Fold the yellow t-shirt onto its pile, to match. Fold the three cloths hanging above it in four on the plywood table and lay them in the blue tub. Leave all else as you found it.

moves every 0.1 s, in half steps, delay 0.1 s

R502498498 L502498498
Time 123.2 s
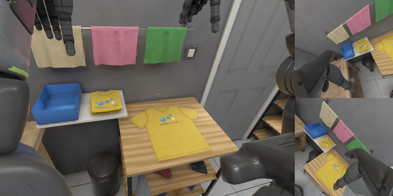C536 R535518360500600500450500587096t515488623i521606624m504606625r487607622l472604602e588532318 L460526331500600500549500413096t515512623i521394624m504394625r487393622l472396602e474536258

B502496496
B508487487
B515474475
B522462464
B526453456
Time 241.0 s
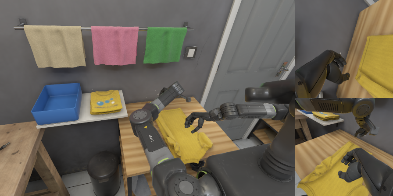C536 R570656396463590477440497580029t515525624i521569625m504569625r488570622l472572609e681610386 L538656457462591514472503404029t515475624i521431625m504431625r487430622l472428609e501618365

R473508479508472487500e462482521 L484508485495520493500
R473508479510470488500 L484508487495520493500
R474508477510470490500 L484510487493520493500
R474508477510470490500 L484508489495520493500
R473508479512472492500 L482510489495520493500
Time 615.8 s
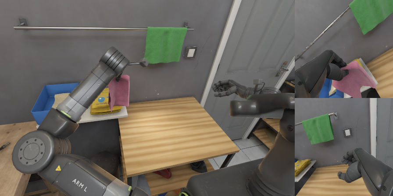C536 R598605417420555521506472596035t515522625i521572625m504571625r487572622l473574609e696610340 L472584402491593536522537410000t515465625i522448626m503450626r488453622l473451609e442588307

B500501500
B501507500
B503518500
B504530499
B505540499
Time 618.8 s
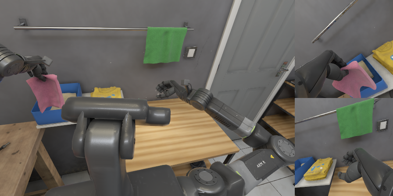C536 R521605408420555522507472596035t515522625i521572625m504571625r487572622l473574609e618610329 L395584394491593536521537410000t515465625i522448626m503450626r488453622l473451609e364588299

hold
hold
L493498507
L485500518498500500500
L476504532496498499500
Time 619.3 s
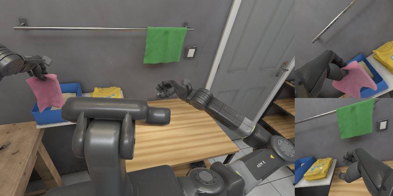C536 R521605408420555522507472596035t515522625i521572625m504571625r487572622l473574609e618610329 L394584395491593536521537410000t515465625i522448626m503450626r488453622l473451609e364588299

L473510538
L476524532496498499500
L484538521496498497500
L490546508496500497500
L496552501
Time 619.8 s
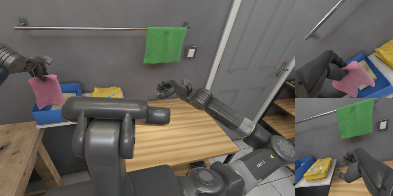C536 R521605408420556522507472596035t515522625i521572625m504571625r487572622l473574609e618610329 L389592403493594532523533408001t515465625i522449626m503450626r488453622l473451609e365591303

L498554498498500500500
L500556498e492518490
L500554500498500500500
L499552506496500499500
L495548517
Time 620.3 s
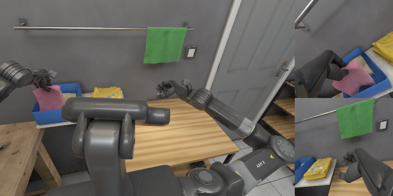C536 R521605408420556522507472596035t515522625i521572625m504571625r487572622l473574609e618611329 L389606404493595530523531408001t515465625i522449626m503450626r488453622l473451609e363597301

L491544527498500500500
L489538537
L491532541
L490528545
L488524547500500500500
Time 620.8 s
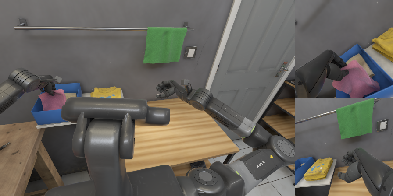C536 R521605408420556522507472596035t515522625i521572625m504571625r487572622l473574609e618611329 L387616412493596528523529407001t515465625i522449626m503450626r488453622l473451609e365600306

L488526547
L488526545e518504526
L488530543
L489530541
L489534541
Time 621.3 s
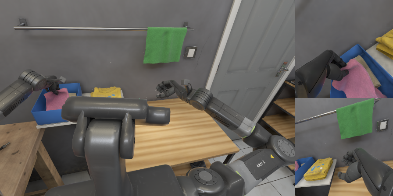C536 R521605408420555522507472596035t515522625i521572625m504571625r487572622l473574609e618610329 L383625426493596528523529407001t515465625i522449626m503450626r488453622l473451609e371603315

L489534539
L489536539
L489536537
L490538535
L492540533
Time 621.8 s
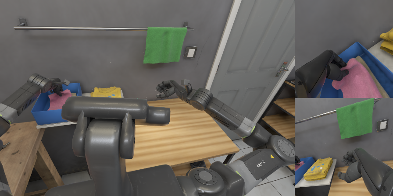C536 R521605408420556522507472596035t515522625i521572625m504571625r487572622l473574609e618610329 L381634435493596528523529407001t515465625i522449626m503450626r488453622l473451609e376606321

L493532527
L495522517
L497510508
hold
hold
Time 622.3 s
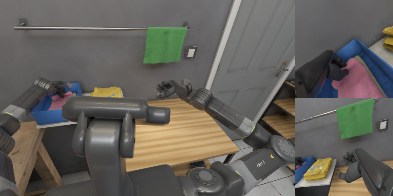C536 R521605408420555522507472596035t515522625i521572625m504571625r487572622l473574609e619610329 L380640441493596528523529407001t515465625i522449626m503450626r488453622l473451609e381610326

hold
Lt503472488i498517493m502508495r500498500l499498500
Lt501489496i499501499m501495499r499490501l497489501
Lt500510500i500484500m501482499r499479502l498477501
Lt500517500i501479500m501479499r500480500l500477500
Lt500519500i501479499m501483499
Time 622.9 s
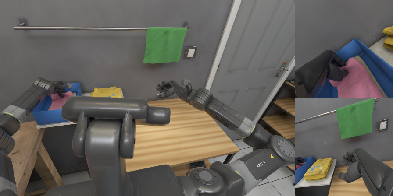C536 R521605408420555522507472596035t515522625i521572625m504571625r487572622l473574609e618610329 L380640441493596528523529407012t515467624i520442627m504439625r487439623l470435611e381610326

Lt500511500i500488499m500490500r501493498l502492499
Lt500503500i500496499m500496500r500493499
Lr500495500
Lt500499500
hold
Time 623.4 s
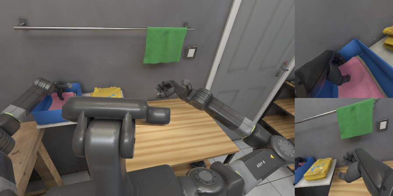C536 R521605408420555522507472596035t515522625i521572625m504571625r487572622l473574609e618610329 L380640441493596528523529407040t515481624i521426625m504426625r487425622l472423609e381610326

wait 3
L498496498
L498494500502500500500
L498494502504500501500
L500492502504500501500
L499490504504500501500
L497484504506500501500
L498480502
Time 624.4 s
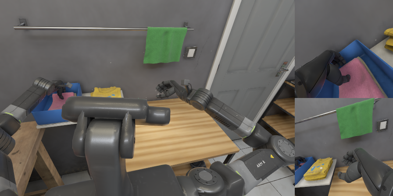C536 R521605408420555522507472596035t515522625i521572625m504571625r487572622l473574609e618610329 L379639442492595531523532408040t515481624i521426625m504426625r487425622l472423609e382609327

L498474500504500501500
L500466498506500501500
L499460492506500501500e491482492
L500454488506500501500e488478488
L504448480
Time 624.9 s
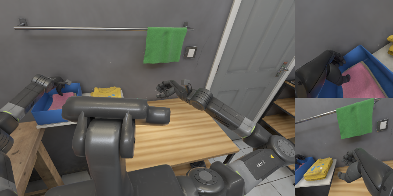C536 R521605408420555522507472596035t515522625i521572625m504571625r487572622l473574609e619610329 L379631442491593535523536410040t515481624i521426625m504426625r487425622l472423609e380606325

L507442473504500501500
L505450474504500501500
L503474484
hold
hold
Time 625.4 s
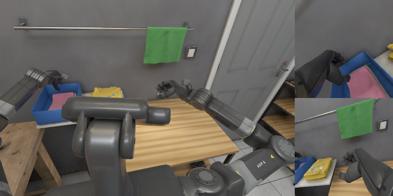C536 R521605408420555522507472596035t515522625i521572625m504571625r487572622l473574609e618610329 L380621438491592538522539411040t515481624i521426625m504426625r487425622l472423609e377603322

hold
hold
L502488488501500494500
L508476477504502487500
L512464466506502479500
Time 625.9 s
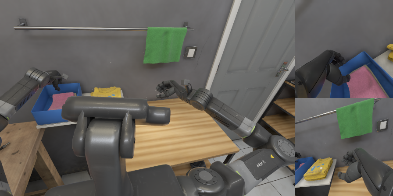C536 R521605408420555522507472596035t515522625i521572625m504571625r487572622l473574609e619610329 L381620437493592538523539411040t515481624i521426625m504426625r487425622l472423609e375603320

L518458458507502473500
L522454457507500471500
L524458458507500471500
L526460460507500471500
L528464460507500471500e478498465
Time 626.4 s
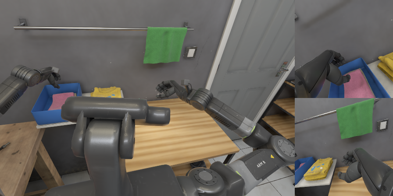C536 R521605408420555522507472596035t515522625i521572625m504571625r487572622l473574609e619610329 L386610428513589544531539413040t515481624i521426625m504426625r487425622l472423609e370603313

L529466463509498471500
L531468465509496471500
L534472468507494471500
L536472468507494473500
L536474468509492473500
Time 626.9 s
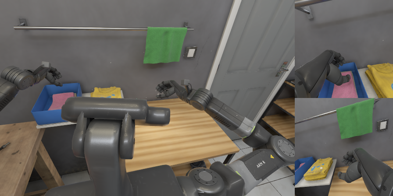C536 R521605408420555522507472596035t515522625i521572625m504571625r487572622l473574609e618610329 L395602419534579551543535417040t515481624i521426625m504426625r487425622l472423609e365604306

L540476469509492473500
L540478469509492473500
L542476469511492474500
L543478467513492472500
L545480467515494472500
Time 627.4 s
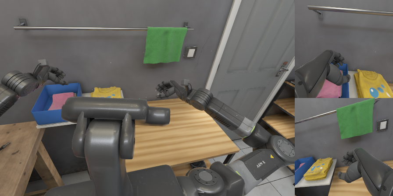C536 R521605408420555522507472596035t515522625i521572625m504571625r487572622l473574609e618610329 L406595412547564561557530424040t515481624i521426625m504426625r487425622l472423609e363606302

L546480468515494474500
L546482468514492476500e500510498
R500498498 L540486473512494478500
L528490479509496483500
L516494489
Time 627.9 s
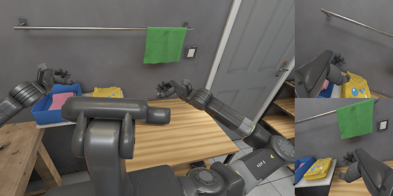C536 R521605408420555522507472596035t515522625i521572625m504571625r487572622l473574609e618610329 L419590404555543572569525432040t515481624i521426625m504426625r487425622l472423609e362611300

hold
hold
hold
hold
B500499500
B499494500
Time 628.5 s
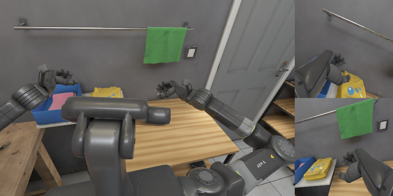C536 R521605408420555522507472596035t515522625i521572625m504571625r487572622l473574609e619610329 L420589404556541572570524433040t515481624i521426625m504426625r487425622l472423609e362611300

B498485500
B497475500
B495464500
B494455500
B493448500
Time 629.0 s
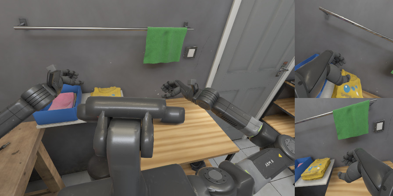C536 R530605409420556522507472596035t515522625i521572625m504571625r487572622l473574609e629610330 L429590405556541572570524433040t515481624i521426625m504426625r487425622l472423609e373611302

B493443500
B492440500
B492437500
B492438499
B492440499
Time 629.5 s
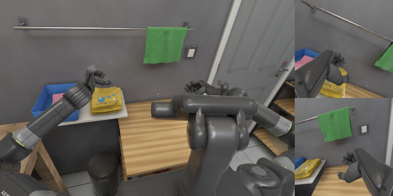C536 R562605413420556522507472596035t515522625i521572625m504571625r487572622l473574609e659610334 L461589408556541572570524433040t515481624i521426625m504426625r487425622l472423609e403611305

B493444500
B494449500
B494456500
B495466500
B497476500
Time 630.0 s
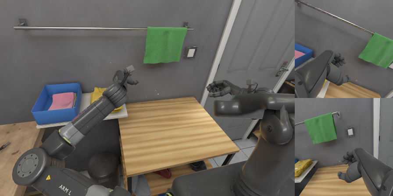C536 R594605416420555522507473596035t515522625i521572625m504571625r487572622l473574609e691610337 L492589412556541572570524432040t515481624i521426625m504426625r487425622l472423609e435611309

B498487500
hold
hold
hold
hold
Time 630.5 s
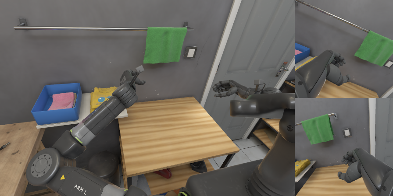C536 R598605416420556522507472596035t515522625i521572625m504571625r487572622l473574609e695610338 L496589412556541572570524433040t515481624i521426625m504426625r487425622l472423609e439611309

hold
hold
hold
hold
R494492513499502504500t500498500i500502500m500502500r500502500l500502500 L499498506
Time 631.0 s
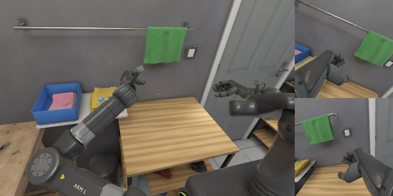C536 R598605417420555522507472596035t515522625i521572625m504571625r487572622l473574609e695610337 L497589413556541572570524432040t515481624i521426625m504426625r487425622l472423609e439611310

R488484530499504508500t500497500i500503500m500503500r500503500l500503500 L499496516502498498500
R482478554498506512500 L501494531503498494500
R476474567499508516500 L501494539503498494500
R470472574499510516500 L500494545503498494500
R467470571499510516500 L500494545505496493500
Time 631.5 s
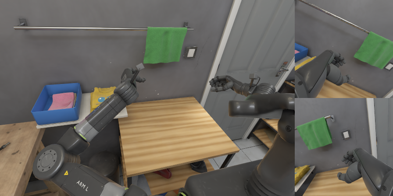C536 R594600429416548525514475596040t515519625i521575625m504574625r487575622l473577609e687615350 L497588420556538573571523434040t515481624i521426625m504426625r487425622l472423609e442612316

R463470569499510516500 L500492545505496493500
R461472568499512516500 L502494547505496493500
R461474568501512516500e441510554 L501494549505498493500e523502533
R459474568501510514500 L501496551505498493500e525500533
R458474565501510514500 L501494551505496493500
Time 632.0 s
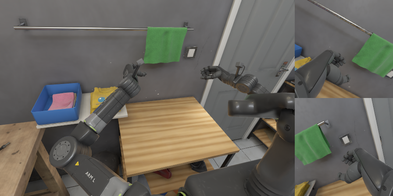C536 R584593448412536532526479594040t515519625i521575625m504574625r487575622l473577609e671618366 L497587433557532576574521436040t515481624i521426625m504426625r487425622l472423609e448613325

R454476563501510514500 L503494553505496493500
R450478562502512513500 L502496555505498493500
R446478561502512513500 L502494557506498491500
R443480557502510513500 L502496557506496491500
R442480552502508511500 L502496555505496493500e540496538
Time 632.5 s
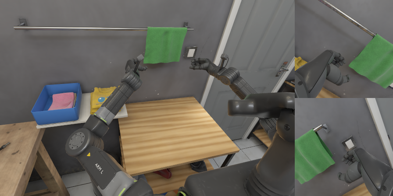C536 R573588464412526539535481592040t515519625i521575625m504574625r487575622l473577609e656620375 L498586447557525578577519438040t515481624i521426625m504426625r487425622l472423609e455615332

R452484542501508508500 L504498545503498494500e533494530
R464486528501506506500 L503494531503498494500e526496523
R481492513501504504500 L501494514e516500513
Le507498505
hold
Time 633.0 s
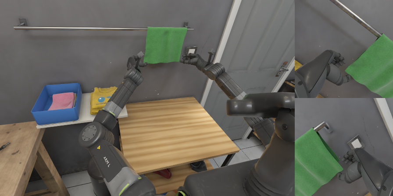C536 R561585475412520544541483590040t515519625i521575625m504574625r487575622l473577609e640619381 L498586458557520580579516440040t515481624i521426625m504426625r487425622l472423609e463614339

hold
hold
hold
R500498500 L500498498
L500498498
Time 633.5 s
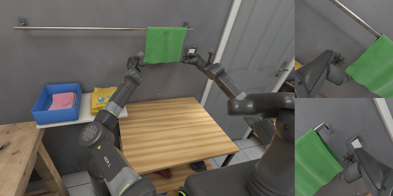C536 R562585475413520544542483589040t515519625i521575625m504574625r487575622l473577609e640619381 L498586458556520580579516441040t515481624i521426625m504426625r487425622l472423609e463614339

hold
hold
R497500504 L501500504
R492502509 L502504513
R483506515 L506506523
R477506516 L511506530
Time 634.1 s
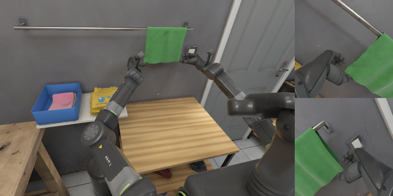C536 R560586477413520544542483589040t515519625i521575625m504574625r487575622l473577609e637618381 L499587461556520580579516440040t515481624i521426625m504426625r487425622l472423609e465614341

R469506513 L521504528
R467502504e468492506 L526504523
R470500499e475492504 L524500513
R479498494 L517498505
R489498494 L510498500
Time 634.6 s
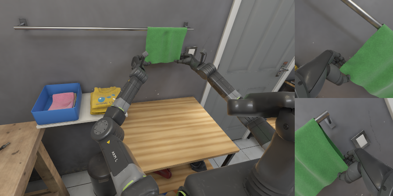C536 R553587479413520544542483589040t515519625i521575625m504574625r487575622l473577609e632617383 L504588467557520580579517440040t515481624i521426625m504426625r487425622l472423609e471613345

R494498497
hold
hold
hold
hold
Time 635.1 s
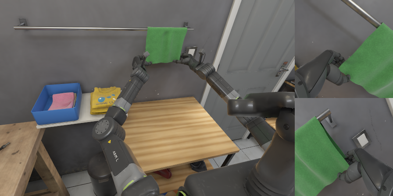C536 R552587479413520544542483589040t515519625i521575625m504574625r487575622l473577609e630617383 L505588467556520580579516441040t515481624i521426625m504426625r487425622l472423609e472613346

R501496496
R501496494 L501496496
hold
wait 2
Rt500504500i500498500m500497500r500496500l500497500 Lt500497500i500502500m500502500r500503500l500502500
Rt500506500i500496500m500495500r500494500l500495500 Lt500495500i500504500m500505500r500505500l500504500
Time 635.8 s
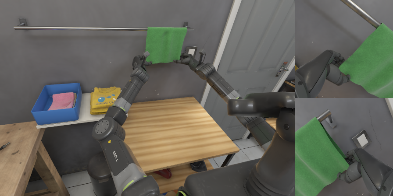C536 R552587479413520544542483589040t515519625i521575625m504574625r487575622l473577609e631617383 L505588467556520580579516441040t515481624i521426625m504426625r487425622l472423609e472613345

Rt500506500i500496500m500495500l500495500 Lt500495500r500505500
Rt500505500i500496500m500495500r500494500l500495500 Lt500495500i500504500m500505500r500505500l500504500
Rt500505500i500496500m500495500r500494500l500495500 Lt500496500i500504500m500505500r500505500l500505500
Rt500505500i500496500m500495500r500494500l500495500 Lt500496500i500504500m500505500r500505500l500505500
Rt500505500i500496500m500495500r500494500l500495500 Lt500496500i500504500m500505500r500505500l500505500
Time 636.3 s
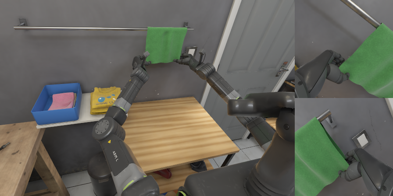C536 R552587479413520544542483589023t515528625i521568625m504565625r487564622l473568609e631617383 L505588467556520580579516441025t515473624i521433625m504434625r487434622l472431609e472613345

Rt500505500i500496500m500495500r500494500l500495500 Lt500496500i500504500m500505500r500505500l500506500
Rt500505500i500496500m500495500r500494500l500495500 Lt500496500i500504500m500505500r500505500l500506500
Rt500505500i500496500m500495500r500494500l500495500 Lt500496500i500504500m500505500r500505500l500506500
Rt500505500i500496500m500495500r500494499l500495500 Lt500495500i500504500m500505500r500505500l500506500
Rt500505500i500496500m500495500r500494499l500495500 Lt500495500i500504500m500505500r500506500l500506500
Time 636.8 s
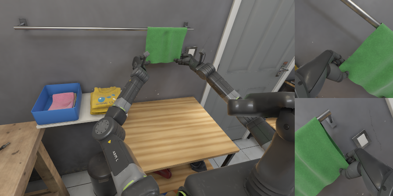C536 R552587479413520544542483589010t515535625i521562625m504559626r487556622l472561609e631617383 L505588467556520580579516441014t515468624i521438625m504441625r487441622l472439609e472613345

Rt500505500i500496500m500495500r500494500l500495500 Lt500495500i500504500m500505500r500506500l500506500
Rt500505500i500495500m500494500r500495500l500495500 Lt499495500i500504500m500505500r500506500l501505500
Rt500506500i500495500m500494500r500496500l500495500 Lt499495500i500504500m500505500r500506500l501506500
Rt500506500i500495500m500494500l500495500 Lt500495500i500505500m500505500r500506500l500506500
Rt500507499i500495500m500494499l500495500 Lt500494500i500505500m500505500
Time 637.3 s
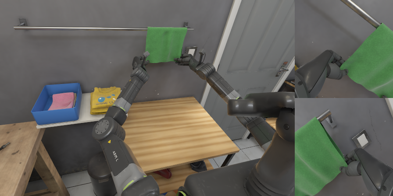C536 R552587479413520544542483589000t516541626i522556626m504551627r487547622l472552609e631617383 L505588467556520580579516441000t515460625i521445625m504449626r487451622l472449610e472613345

Ri500494500 Lt500494500i500505500m500505500
Rt499503499i499492499 Lt500493499i500506499m500504499
Rt499504499 Lt500497498i500507498
Rt500518494i499491496m501495497 Lt501489497m500505498
Rt502530489i498486494m501493496 Lt502476491i499513495m501507496
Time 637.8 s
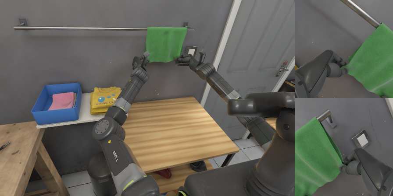C536 R552587479413520544542483589000t515540626i521552626m504548626r487547622l472549609e631617383 L505588467556520580579516441000t515461626i521449626m504452626r487453622l472451610e472613345

Rt504538483i498482492m501490495 Lt504464486i498517493m501510495
Lt504463484i497518492m501510494
Rt504537483i499482492
Lt505465484i497519492
Ri498482492m502493495
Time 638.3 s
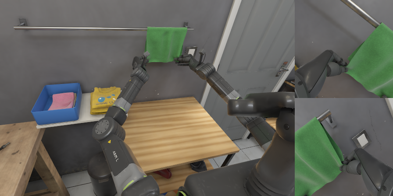C536 R552587479413520544542483589000t515542626i523552626m502546626r487547622l472549609e631617383 L505588467556520580579516440000t515455625i524448626m504452626r487453622l472451610e472613346

hold
hold
Li496521491
hold
hold
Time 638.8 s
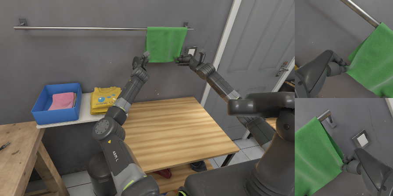C536 R552587479413520544542483589000t513544625i519554627m502547625r487547622l472549609e631617383 L505588467556520580579516440000t513454625i522447627m504453626r487453622l472451610e472613346

hold
hold
hold
hold
hold
hold
